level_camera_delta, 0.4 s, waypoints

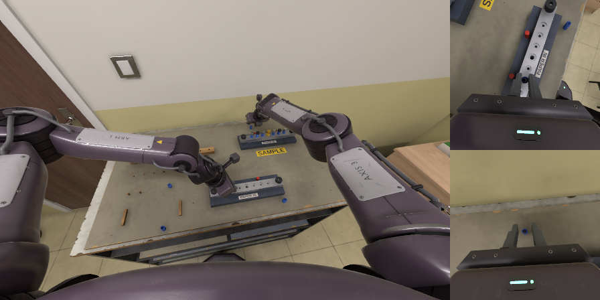R 157 562 680, -10 81 58, 99 0 17, 28. L 31 536 269, 45 87 21, 42 0 -91, 14. Base. Head -2 50. Camera 623, 0 77 64, 100 0 0

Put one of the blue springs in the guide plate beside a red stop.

R499500497 L500501500500500500486 B500500500
